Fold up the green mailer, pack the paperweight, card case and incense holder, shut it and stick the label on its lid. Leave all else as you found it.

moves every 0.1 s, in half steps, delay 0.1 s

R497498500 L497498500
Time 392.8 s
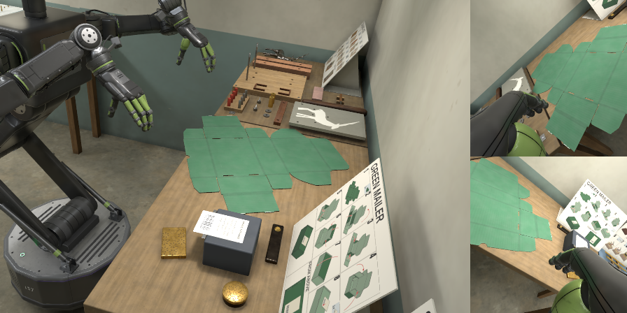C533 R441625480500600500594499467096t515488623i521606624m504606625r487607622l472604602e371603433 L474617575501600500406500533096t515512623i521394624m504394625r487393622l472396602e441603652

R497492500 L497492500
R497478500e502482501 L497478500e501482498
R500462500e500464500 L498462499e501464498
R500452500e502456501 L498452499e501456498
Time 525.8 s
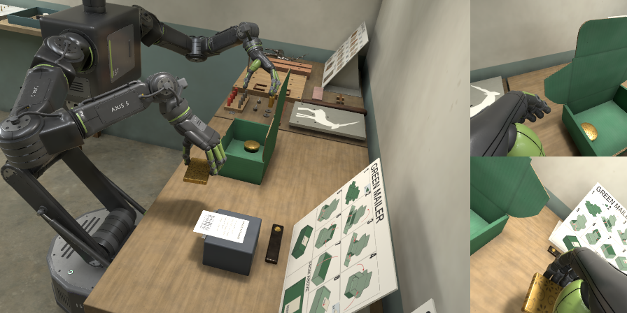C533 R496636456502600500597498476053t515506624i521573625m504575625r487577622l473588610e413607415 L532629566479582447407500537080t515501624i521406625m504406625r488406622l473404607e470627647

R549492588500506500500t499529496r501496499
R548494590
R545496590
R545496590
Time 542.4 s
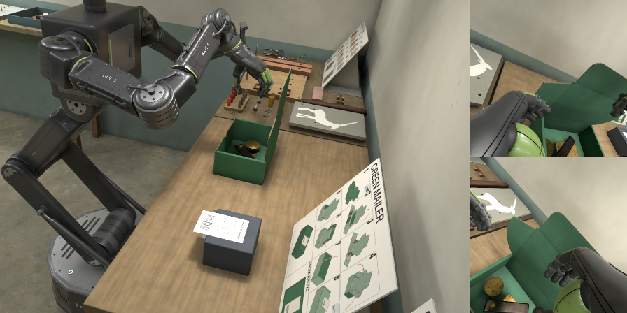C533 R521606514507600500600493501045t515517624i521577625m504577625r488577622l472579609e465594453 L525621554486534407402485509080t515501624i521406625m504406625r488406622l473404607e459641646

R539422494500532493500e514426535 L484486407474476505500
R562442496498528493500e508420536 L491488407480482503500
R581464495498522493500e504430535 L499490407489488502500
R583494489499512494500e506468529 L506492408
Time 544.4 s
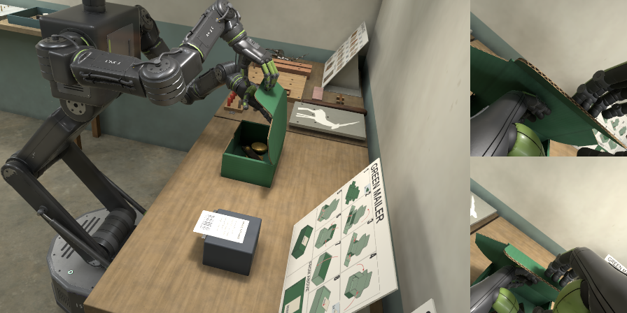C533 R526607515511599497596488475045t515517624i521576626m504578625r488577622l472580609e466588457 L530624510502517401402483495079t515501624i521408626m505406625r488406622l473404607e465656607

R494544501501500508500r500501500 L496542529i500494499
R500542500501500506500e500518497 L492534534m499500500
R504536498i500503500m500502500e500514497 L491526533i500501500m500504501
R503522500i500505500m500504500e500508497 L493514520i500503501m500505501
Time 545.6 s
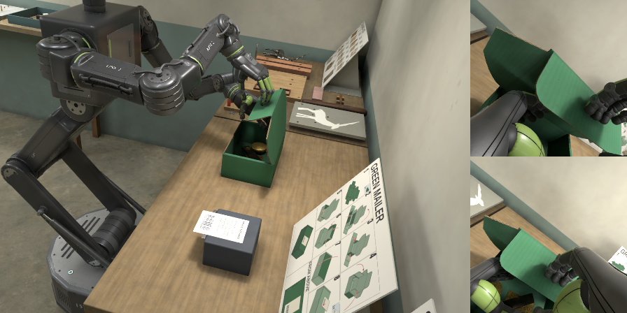C533 R525617515507600498597493475045t515517624i521577626m504577625r488578622l472580609e466592456 L529634518501517401402483496081t515501624i521406625m504406626r488406622l473404607e459658615

R503436490t500507500i500496500m500499500 L515484558514522501500t500488500i500513500m500512500r500511500l500519503
R493430465t501515498i499491499m500496500 L520480571516526499500t500488500i500513500m500512500r500511500
R479440437t501522495i499487498m500494499 L517480572517524497500t500489500i500511500m500512500r500511500l500504500
R478452419508500499500t499495501i500501500m500499500 L515476568515518496500t500491500i500505500m500505500r500505500l500501500
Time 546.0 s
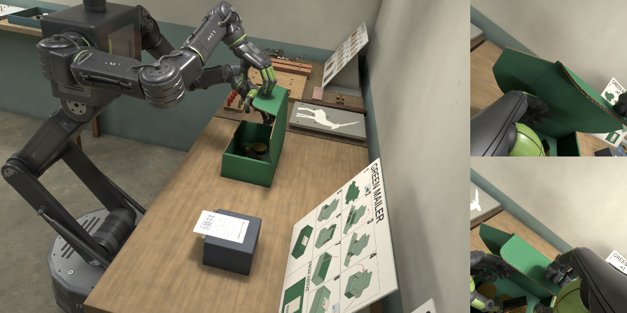C533 R525607512507600498597493475035t516524624i521573625m504575625r488575622l472577609e465587454 L531633528489525404402482507058t515490624i521418625m504417626r488416622l473422610e466648629

R487464413517500497500 L515474563513514492500t500497500i500504500m500505500r500505500
R504484414528500496500 L517476562512512491500t500497500r500504500
R518498414536500494500e447540434 L517476565513510492500i500502500m500502499
R524506413542500494500e440544436 L518476563512508491500t500490498i500506499m500504499
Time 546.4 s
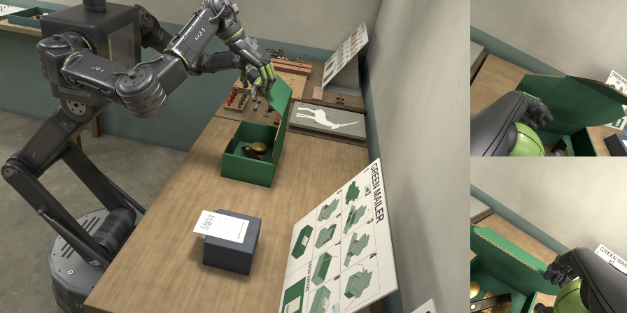C533 R524599492509599514597495474039t515520625i521574625m504574625r488575622l472577609e453591436 L535628545479537409402486517042t515482624i521425625m504425626r488424622l473423610e469635642

R524504413542500494500 L519474561512508491500t500497500i500502500m500502500
R522504412542500494500 L530468554510508490500t500502500i500499500m500500501
R521506414543502492500 L540464544507506490500
R521510417543502492500 L544464538507504490500m500499500
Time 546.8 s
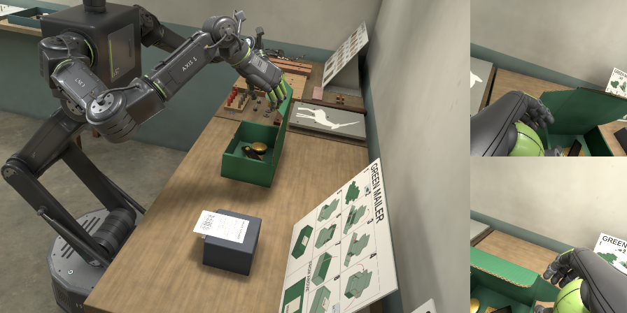C533 R530600474513589545596499473040t515519625i521574625m504574625r488575622l472577609e441600427 L542622558477546414403492522038t515479624i521427625m504426626r488425622l473423610e471629644

R521516421542500491500 L545466533507504490500
R511536434542500491500 L553476512503506492500
R503554448541502488500 L561486488499506494500
R501562454541502488500 L565492476499504494500
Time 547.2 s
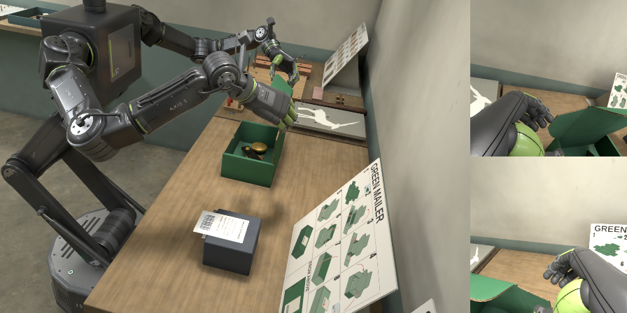C533 R533606460519569570596501473040t515519625i521574625m504574625r488575622l472577609e432611423 L553617562477550417403497526040t515481624i521426625m504426625r488425622l473423610e480625637

R499560457538500488500 L559492477499502494500
R499536474525500493500 L535494486
R498510493
hold
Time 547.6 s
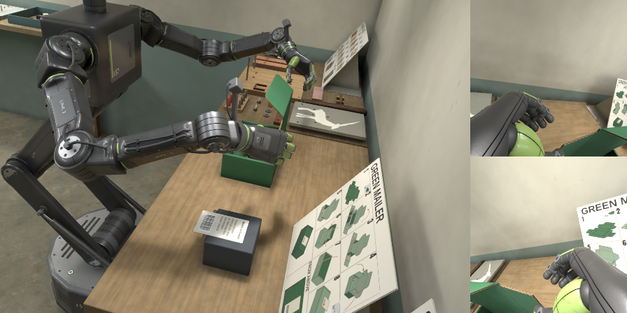C533 R534616452523550584596500473040t515519625i521574625m504574625r488575622l472577609e428620424 L564616558476550417404500527040t515481624i521426625m504426625r488425622l473423610e485622629

L496498505500500500500
hold
hold
hold
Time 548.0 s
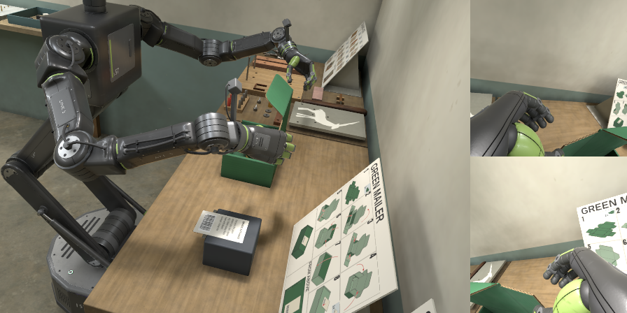C533 R534616453523550583596500473040t515519625i521574625m504574625r488575622l472577609e428620424 L564616558476550417404500528040t515481624i521426625m504426625r488425622l473423610e485622629

hold
R496496502
L496496502
hold
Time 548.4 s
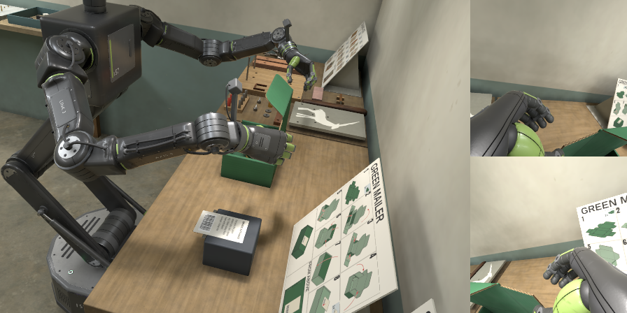C533 R534616453523550583596500473040t515519625i521574625m504574625r488575622l472577609e428620424 L564615558476550417404500527040t515481624i521426625m504426625r488425622l473423610e485622629

L497498500
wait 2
R505506521t500506500i500495500m500496500r500495500l500496500e505500504 L493508482t500495500i500504500m500505500r500506500l500503500
R512518538e511506508 L488518466500498500500
R517522545t500506500i500495500m500496500r500495500l500495500 L487524461m500505500r500506500l500503500
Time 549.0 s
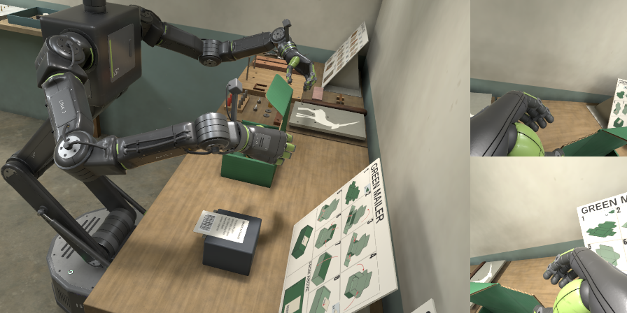C533 R535617456523550583596500473034t515522625i521571625m504572625r488572622l472574609e429620424 L563617556476550417404500527035t515479624i521428625m504429625r488428622l473425610e485624628

R515522543501498498500t500505500i500495500m500496500r500495500l500495500 L487524461500498500500t500497500i500504500m500505499r500506500l500504500
R515520543t500505500i500495500m500496500r500495500l500495500 L487522461t500497501m500505500r500506500
R515520541t500505500i500495500m500496500r500495500l500495500 L487520463500498500500t500497500i500504500m500505500r500506500l500504500
R507512528t500505500i500495500m500496500r500495500l500494500 L491512478t500496500i500504500m500505500r500506500l500505500
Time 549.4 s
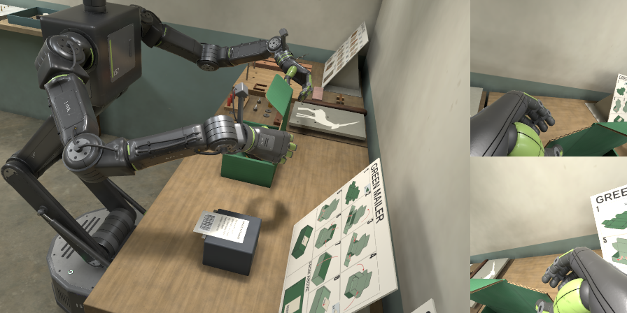C533 R538622464522550584597500474023t515528625i521566625m504567625r488566622l472569609e431623427 L561622548477550417403500526027t515475624i521432625m504434625r488435622l472428610e484627626

Rt500504500i500495500m500496500r500495500l500494500 L496502492t500495500m500505500r500506500l500505500
Rt500505500i500495500m500496500r500495500l500494500 Lt500495500i500504500m500505500r500506499l500506500
Rt500505500i500494500m500496501r500495500l500494500 Lt500495500i500504500m500505500r500506499l500506500
Rt500505500i500494500m500496501r500495500l501494500 Lt500495500i500504500m500505500r500505500l500506500
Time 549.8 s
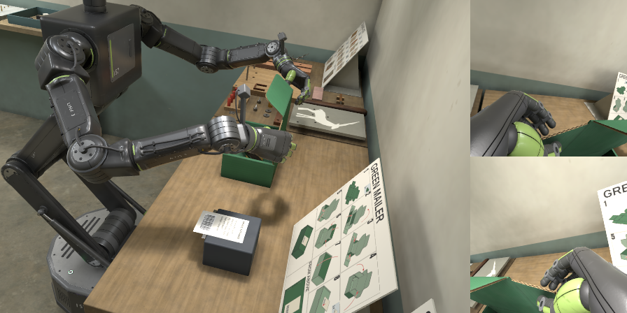C533 R540624467522550584597500474012t515534625i521560626m504562625r488560622l472561609e432624428 L560624545478550416403500525017t515470625i521437625m504440625r488443622l472435610e484628625

Rt500505500i500494500m500495500r500495500l501494500 Lt500501500i500504500m500505500r500504500l500506499
Rt500505500i500494500m500494500r500495500l500495500 Li500504500m500505500l500506499
R496498502500504500500i500499499m500494499r500496500 L496498502500496500500i500504501m500504500l500506500
R484500505499522502500t500501499m500494499 L484498505500478500500i500504500
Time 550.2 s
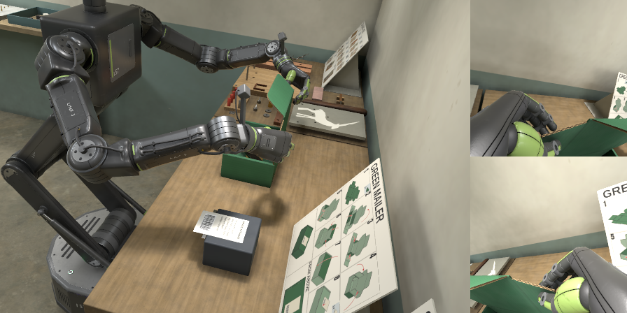C533 R540624467523550584597500474002t515538625i521554626m504556626r488554622l472554610e432624428 L560624545478550416403500525010t515469625i521442625m504447625r488448621l472443609e484628625

R472500512499540502500t501508497i499494498m500499499r500498499l500496500 L472498507501460498500i500506500
R465500517500548500500t501514495i499491498r500497499 L465496504501452498500t500495499i500502499m500501499
R469500519500548500500t501519493i499490497m500499498 L466496500500450500500t500490498i500503498m501503499
R473500523500550500500m500497499r501495498 L466500495500448500500t501486496i500505497m501504498r500501499l500503500
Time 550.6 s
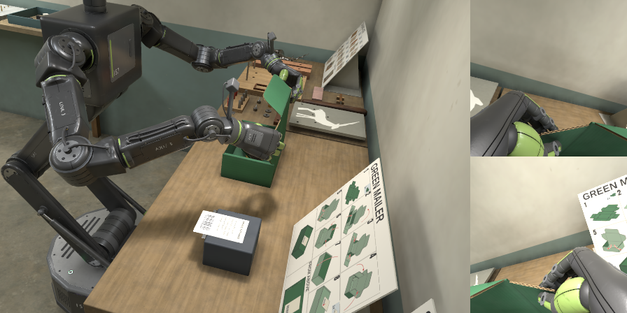C533 R535624469546551573585500447000t515539625i521551626m504554625r487555623l472550610e422624423 L555624546504551414400500496004t515467624i521448625m504449625r488448622l472447609e477633634

R478500526500554500500t502517494r501493497 L469500492500446500500t501486496i500506498m501505498r500503499l500505500
R482498529502550501500 L469498488499450502500t501488496m500506497
R483498530503540500500 L472498484499460502500t501489497m500507497r501504498
R486498529500532500500 L473498483499468502500i499505498
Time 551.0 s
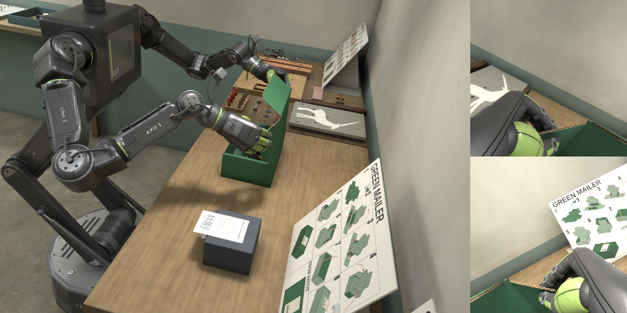C533 R532624472568550553562499422000t514539625i521552626m504554625r487554623l472549610e424632428 L551624545533551420407501462000t515463623i521450624m504449626r487448622l472451610e474640629

R488498531500526500500 L474498481499474502500r500502499
R491498533502522501500 L477498478500478500500r500500501
R492498534502522501500 L478498476500480500500
R495498534499522502500 L479498475500478503500e512506449
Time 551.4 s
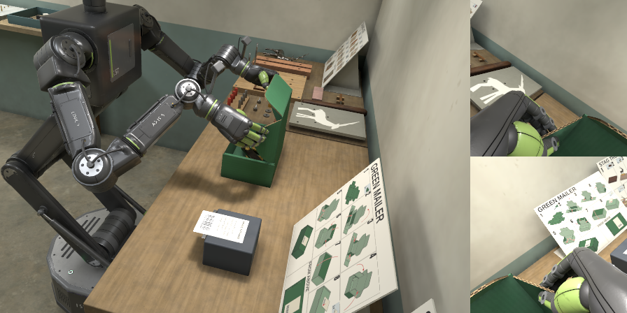C533 R529624476578550538544500410000t515540625i521553626m504553625r487551622l472549610e431638436 L547624542549550429418500443000t516463624i521449624m504450625r488450621l472452609e475645619

R500498534499520502500i499488496m501499499r501498499 L481500471500478503500i499507497m500504498r500501499
R502500534500520500500 L484500468502480501500
R505500534500520500500t500516494r500501500 L486500465502482501500t499490496i500507497m501505497
R504500528500514503500 L488502469499488502500
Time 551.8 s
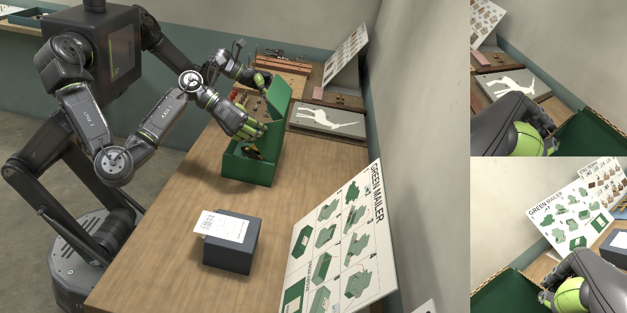C533 R529623483584549522526499403000t516540625i520555627m504553625r488549621l472549610e441641449 L544623537563550440431501428001t517463624i520446625m503449626r488451620l472452609e477646605

R501502518 L488502479499496502500
R492506514 L482506487t497492497
R479514515500496500500 L474512491
R473520517e484510495 L468520494m500509496
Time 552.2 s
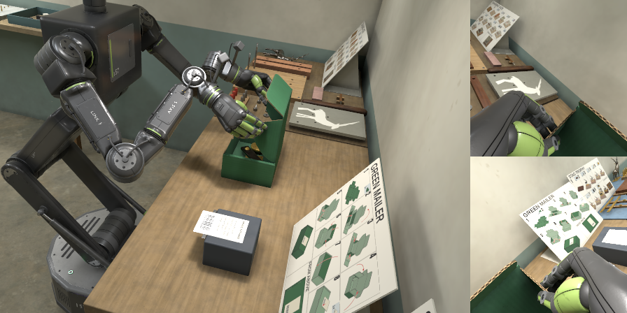C533 R528624484585549517520500402000t516540625i520556627m505554625r488550621l472549610e442642451 L542624536567549444436501424002t517462623i521444626m504447626r488451620l472452609e476647603

R471524516501496498500t499515495m499500500e479514492 L465524497498506499500
R473528517502496497500e473520493 L467530498495506496500
R474532515501496496500 L468534496494506498500
R478534513501496496500 L472536497496506499500
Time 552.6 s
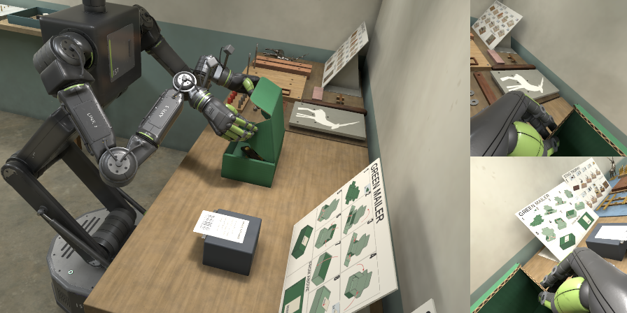C533 R522628486588545517519499402001t514539625i521556627m504554625r488550621l472549610e436646450 L535628537568545442435501424003t516463623i522444626m503447626r488451620l472452609e471652607

R481536513502494497500i499485494m501497498 L474540498497506498500
R481538513502494497500 L475542497497504498500e475516524
R483540513502496497500 L478542496498504499500t499492498i499512496
R490530510501496498500 L485534497500504500500
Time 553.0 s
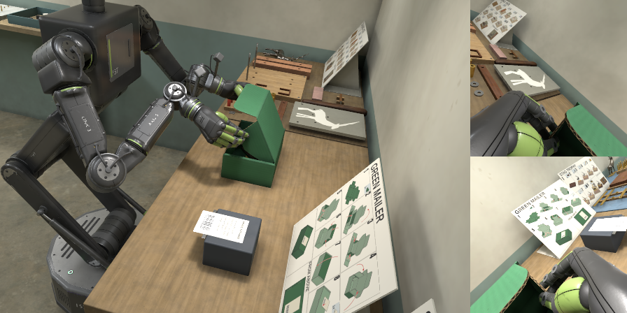C533 R517635488590540518520499402001t513539625i521556627m504554624r488550621l472549610e429650449 L530635538570540440435501424003t515464623i522444626m503448626r488451620l472452609e465656612

R497518508t504516494m500498499
L498510493500504503500t500489497
hold
Rt503515495m500498500
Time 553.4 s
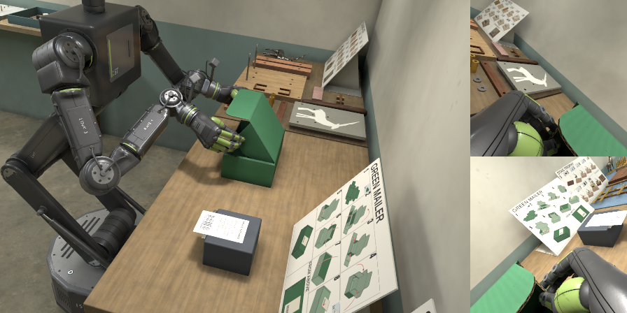C533 R515637488590539518520499402001t514539625i520556627m504554624r488550621l472549610e428651448 L529637539570538440434501424003t515465624i522444626m503449626r488451620l472452609e463656613

Rt501507498i500493498m500499500 L500508493
Rt499500500i500501500m500501500
Rt500498500i500502500m500503500r500503500l500503500
Rt500496500i499505500m500505500r500505500l499505500
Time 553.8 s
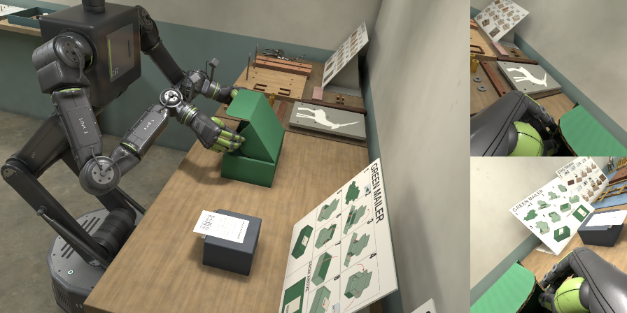C533 R515638489590539519521500402004t513537625i521558627m504554625r488551621l472549610e428651448 L529637539570538440434501424003t515465624i522445626m503449626r488451620l472452609e463656613

Rt500489499i499511499m500512500r500509500l500513500
Rt501479499i499521497m500517500r500519501l500525500 Lt501489497i498512495m501506497
R500500500500500500500t501483499i500520496l500523500
Rt501490500i501512498m500511501l501513500 Li498514494
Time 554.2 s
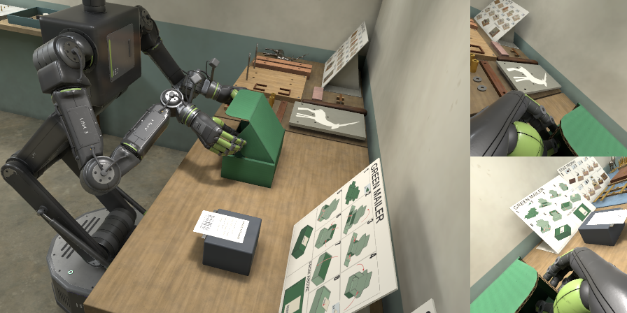C533 R516638489589540520522500402035t514522624i520575625m504570625r487566622l472570610e428651448 L529637539570538439434500425002t515465624i522446625m503449625r488451620l472452609e463656613

R498498499i501500500r500508500l501506499
Ri501495501m500503500
hold
Rt500501500i500498501
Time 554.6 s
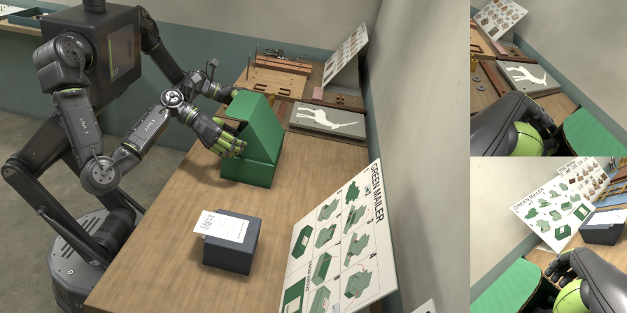C533 R516638489590540519521500402046t515516624i521577625m504577625r487577622l473579609e428651449 L529637538569539439434500425002t515465624i521447625m504450625r488451620l472452609e463656613

R492494497499492502500
R482484491494478505500e480474453
R474480488492470507500e470462436
R472478487492468507500e466458435
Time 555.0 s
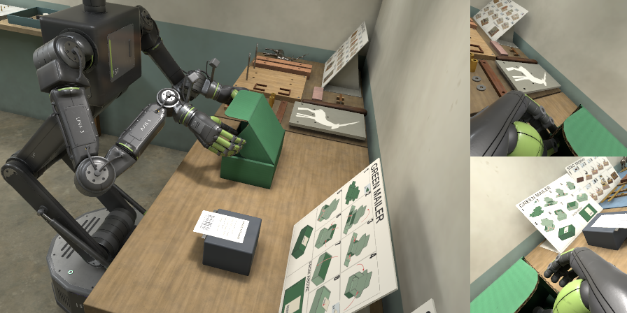C533 R513636488585544530534497406045t515517624i521577625m504577625r487577622l473579609e424646440 L529637538569539439434500425002t515465624i521447625m504450625r488451620l472452609e463656613

R479482482492466507500e456450431
R488486472491462506500e444434424
R493490462492460504500
R494490461492460504500
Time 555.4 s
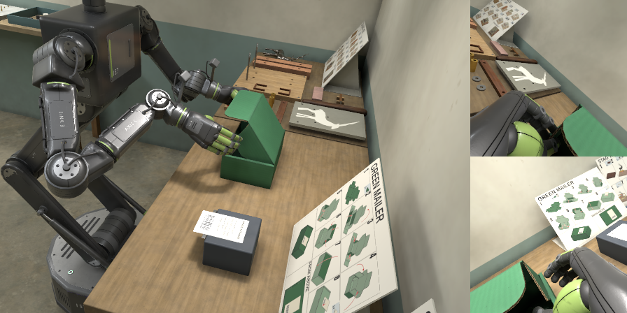C533 R510634484574549546556494417045t515517624i521577625m504577625r487577622l473580609e416637429 L529637538569539439434500425002t515465624i521447625m504450625r488451620l472452609e463656613

R496480468485460504500
R502464477476462502500
R506454482470464500500
R507452483469464502500
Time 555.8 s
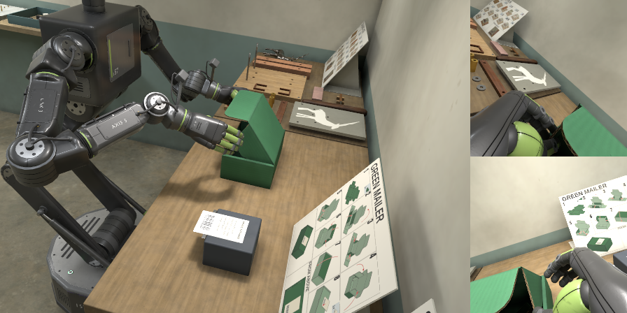C533 R509629478556559558578486439045t515517624i521577625m504577625r487577622l473580609e406620417 L529637538569539439434501425002t515465624i521447625m504450625r488451620l472452609e463656613

R508448493467466498500
R508442509467468491500
R511440523467470488500
R512440528465470487500
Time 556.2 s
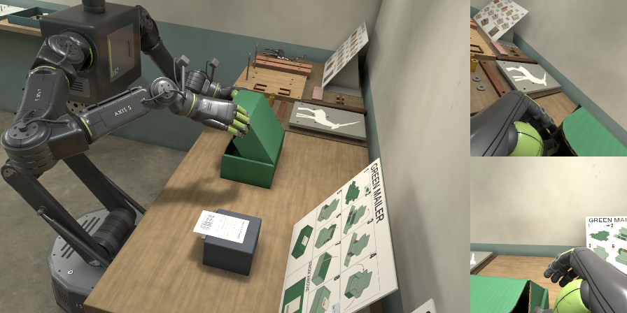C533 R511616478544573553590469469045t515517624i521577625m504577625r487577622l473580609e410608414 L529637538569539439434501425002t515465624i521447625m504450625r488451620l472452609e463656613

R513454547470474483500
R514474575478478479500
R517486595481482479500e572520528
R518488597482484477500e574520534
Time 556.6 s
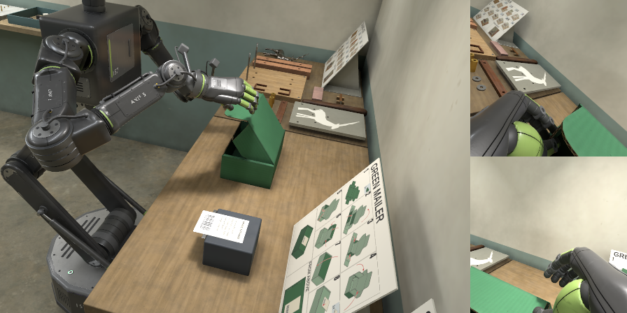C533 R515610490544576547589455490045t515517624i521577625m504577625r487577622l473580609e419609417 L529637538569539439434501425002t515465624i521447625m504450625r488451620l472452609e463656613

R517494592487486481500
R516504586492490487500
R515510581496494492500
R515512578498494493500
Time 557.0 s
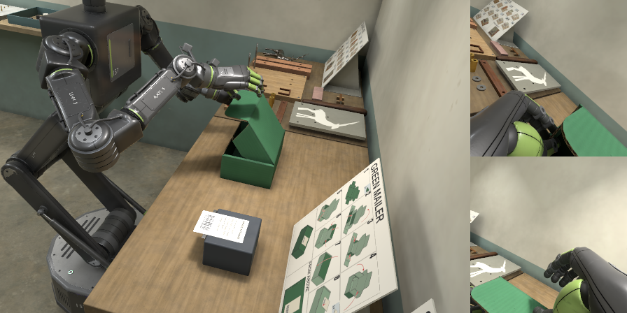C533 R520610512550575544582443503045t515517624i521577625m504577625r487577622l473580609e438615428 L529637538569539439434500425002t515465624i521447625m504450625r488451620l472452609e463656613

R512514568499496494500
R508520553498498496500e533520536
R504524532500498497500
R498528513
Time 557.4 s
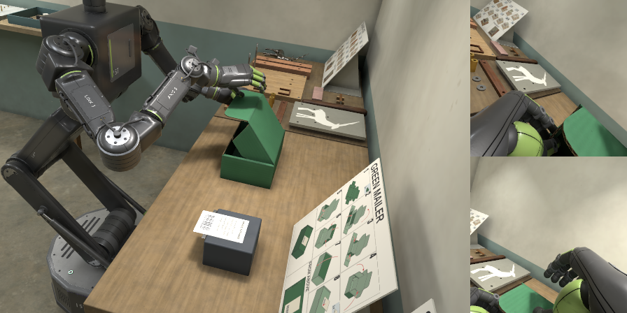C533 R522615524551574545580441506045t515517624i521577625m504577625r487577622l473580609e445620436 L529637539569539439434500425002t515465624i521447625m504450625r488451620l472452609e463656613

R496524502
hold
Rt500497500
hold
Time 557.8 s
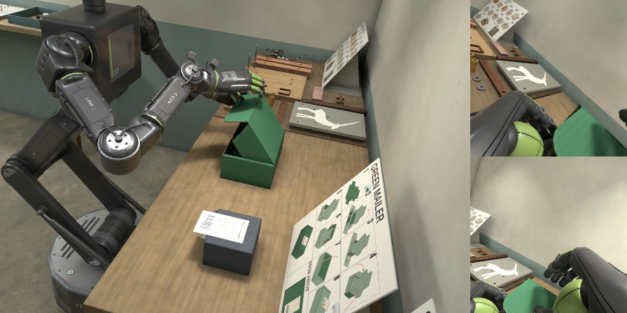C533 R522618524551574545580441506044t515518624i521577625m504577625r487577622l473580609e444623437 L529638538569539439434500425002t515465624i521447625m504450625r488451620l472452609e463656613

Lt502490497i499511496m501504498
Rt500497500 Lt501495499i500505498m500502499
Rt500496500 Lt500501500i500499500m499500500
Lt500502500i500498500m500498500r500497500l500497500
Lt500504500i500496500m500495500r500495500l499495500
Lt500511500i500488500m500486500r500485501l499487500
Lt500522500i500473499m500476500r500474501l500471500
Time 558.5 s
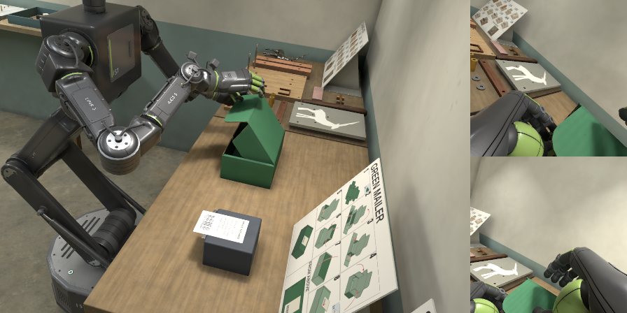C533 R522618524551574545580441506045t516516624i521577625m504577625r487577622l473580609e444623437 L529638538569540439433500425010t515468624i521442625m503446625r488446620l472448609e463656613

Rt499498501 Lt500530500i500464498m501468500r500470501l499467500
Lt500530499i499463498m501466500r500465501l499467496
Lt500521499i500479500m501475501r500474501l501478494
Lt500513498m500482499r500482499l502487495
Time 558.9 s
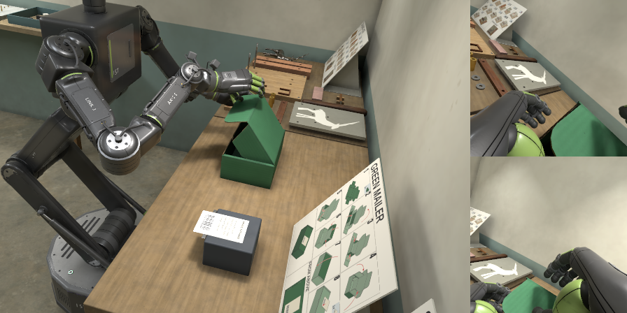C533 R522618524551574545580441506045t516516625i521577625m504577625r487577622l473580609e444623437 L529638538568540439433500426076t515498625i521404625m504411626r488412623l470411609e463656613

Lt500507499i500498500r500491499l502492496
Lr500496499l500494497
Rt498498500
hold
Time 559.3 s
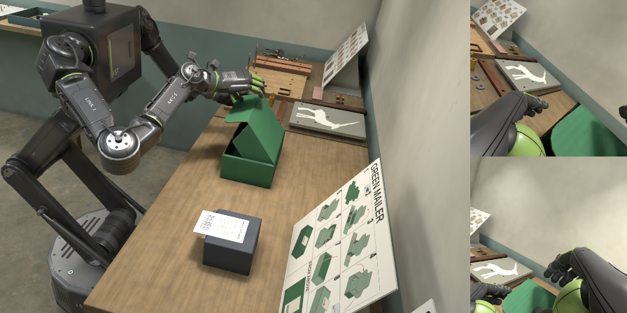C533 R522618524551574545580441506045t516517625i521577625m504577625r487577622l473580609e444623437 L529638538568540439433500426096t515512623i521395624m504394625r488393622l472397603e463656613

hold
Rt498498499
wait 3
Rt499499500
L492492504502508501500
L485484511506518502500
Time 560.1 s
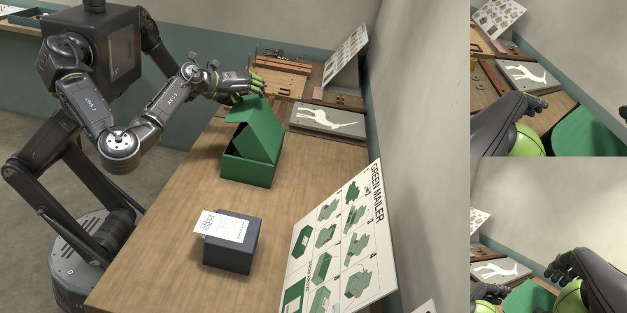C533 R522618524551574545580441506046t515516624i521577625m504577625r487577622l473580609e444623437 L529638538568540438433500426096t515512623i521394624m504394625r488393622l472396602e463656614

L478480516509526504500
Rt499500501 L477478515509528504500
L486480519510532503500e508462570
L503486530510538500500
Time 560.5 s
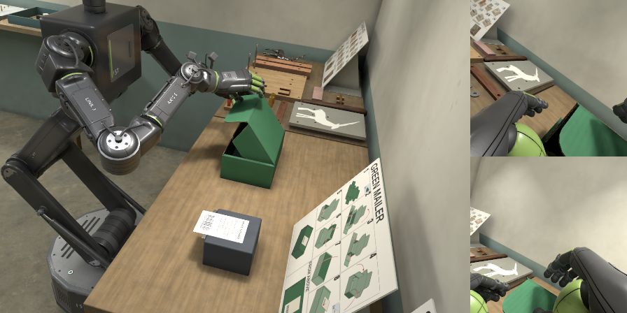C533 R522618524551574545580441506046t514516624i521577625m504577625r487577622l473580609e444623437 L524635540556546431421502438096t515512623i521394624m504394625r488393622l472396602e464653622

L513490537510540500500
L514490538510540500500
L524494532510540503500
L537502524513540509500
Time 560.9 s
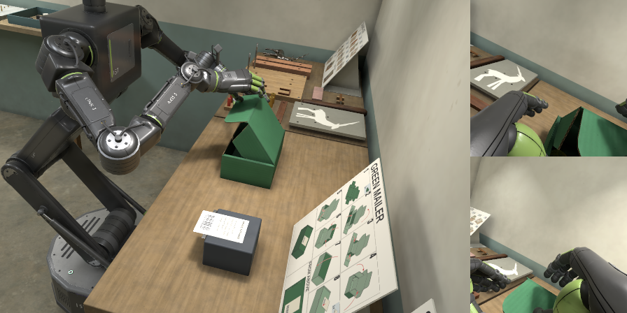C533 R522618524551574545580441506046t514516625i521577625m504577625r487577622l473580609e444623437 L526633547531553421406506468096t515512623i521394624m504394625r488393622l472396602e464636646

Rt500500499 L546506521513540512500
L552508521513540512500
L552508521513538512500
Rt501500500 L550508519513538512500
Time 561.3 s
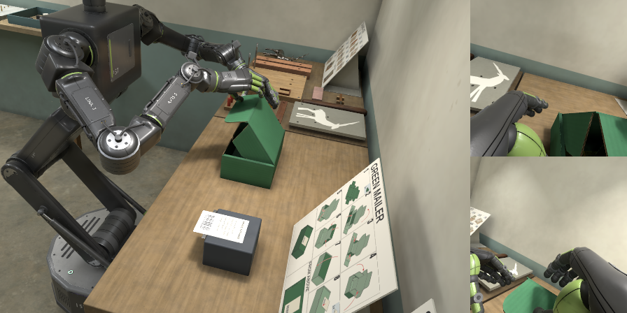C533 R522618524551574545580441506045t514517624i521577625m504577625r487577622l473580609e444623437 L534636551505562421400500494096t515512623i521394624m504394625r488393622l472396602e467625651

L550512507517536510500
L547518483522534504500
L545524469527534500500
L545528466528534498500
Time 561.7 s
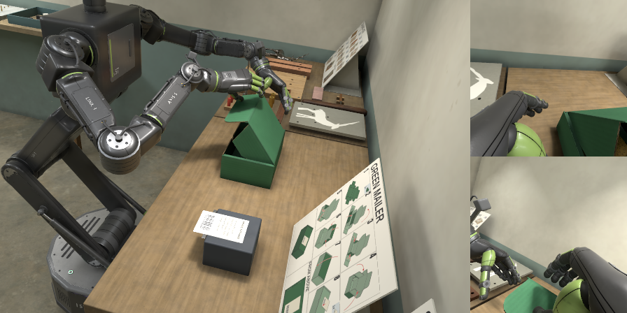C533 R522618525551574545580441506045t515517624i521577625m504577625r487577622l473580609e444623437 L544639553480571432403492521096t515512623i521394624m504394625r488393622l472396602e477619644

L539528464527532497500
L533526462524532498500
Rt499499501 L518522459521534498500
L498520452516538499500
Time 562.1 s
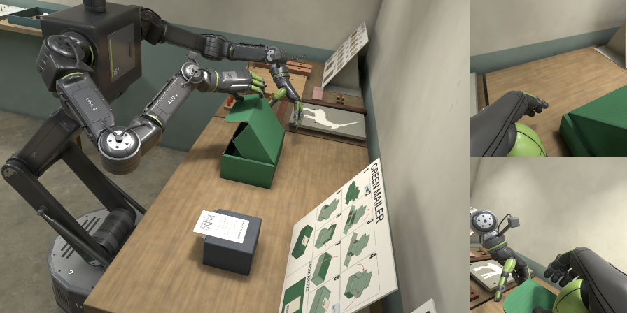C533 R522618524551574545580441506045t516517624i521577625m504577625r487577622l473580609e444623437 L553646546466582455411487543096t515512623i521394624m504394625r488393622l472396602e489617626

L489520447513538499500
L486518448512536501500
Rt498498500 L488512462509526502500
L492504484503512500500
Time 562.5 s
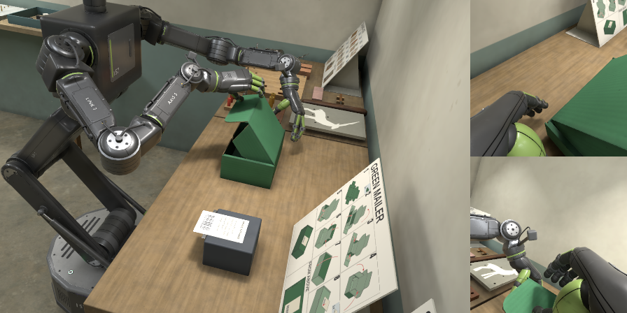C533 R522618524551574545580441506044t516518625i521577625m504577625r487577622l473580609e444623437 L552651535454586477428480567096t515512623i521394624m504394625r488393622l472396602e495613605

hold
hold
hold
Rt499498499
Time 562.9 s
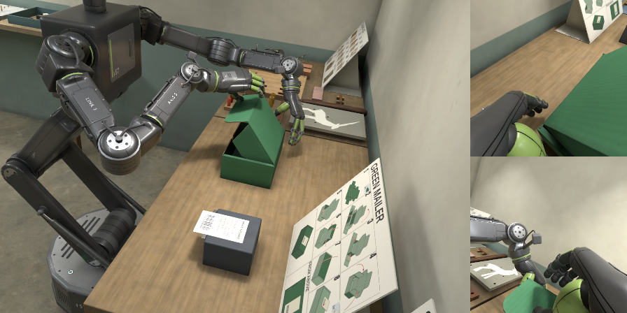C533 R522618524551574545580441506045t515517625i521577625m504577625r487577622l473580609e444623437 L551652534454586479430480569096t515512623i521394624m504394625r488393622l472396602e495613604

L498498499
L500498500
Rt499498500 L500498500
L498498499
hold
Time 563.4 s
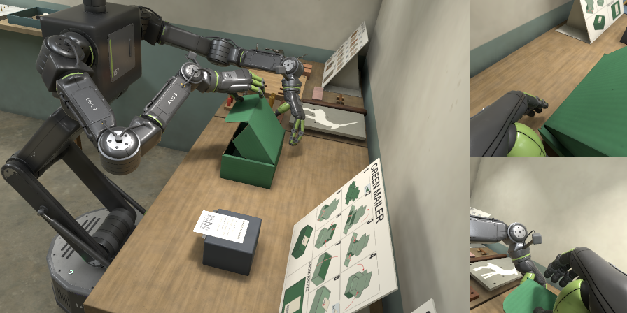C533 R522618524551574545580441506045t515517624i521577625m504577625r487577622l473580609e444623437 L552652534454586479430480568096t515512623i521394624m504394625r488393622l472396602e495613604

hold
L487496501505500504500
R497502500 L479492502510500507500
R496512495500502500500t500498501 L476490502511502508500
